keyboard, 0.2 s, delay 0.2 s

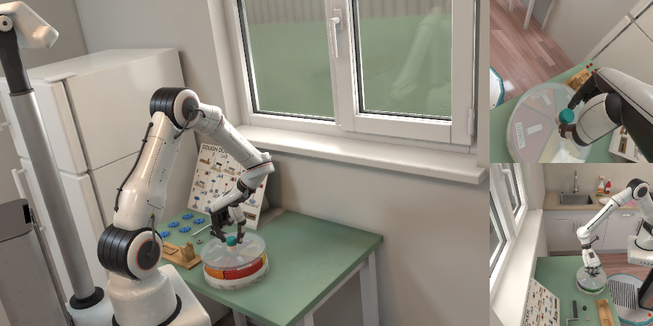R -172 825 1463, 1 100 1, -93 0 37, 22, tips 22 36 177, 22 95 179, 10 64 91, -14 60 81, -32 59 73. Base. Camera 957, -5 36 93, 99 15 0

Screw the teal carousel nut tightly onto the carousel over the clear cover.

> s1 q21 x2 index 0 1 -1 middle 0 2 4 ring -1 -1 2 little 1 -1 6
